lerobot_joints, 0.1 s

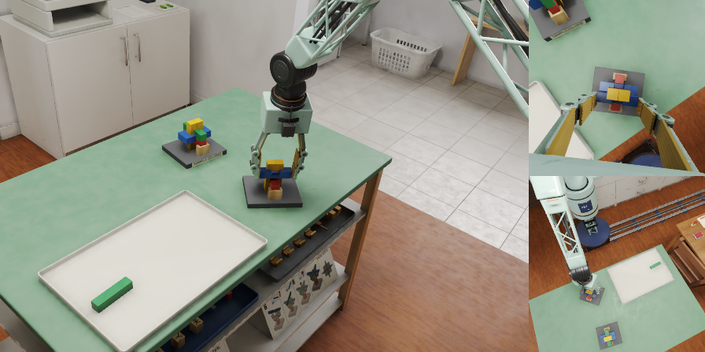R joints 12 51 93 -8 29 -143, 894 -213 101, 11 -10 -99, -67 -75 0, 95. Torso joints 164. Camera 215 751 890, 49 -66 -57, -76 -64 9
{"j1.pos": 12.3, "j2.pos": 50.8, "j3.pos": 92.8, "j4.pos": -8.4, "j5.pos": 29.3, "j6.pos": -143.4, "grip.pos": 54, "t1.pos": 163.7}

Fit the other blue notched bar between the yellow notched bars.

{"j1.pos": 12.3, "j2.pos": 51.2, "j3.pos": 92.9, "j4.pos": -8.5, "j5.pos": 28.8, "j6.pos": -143.3, "grip.pos": 49, "t1.pos": 163.7}
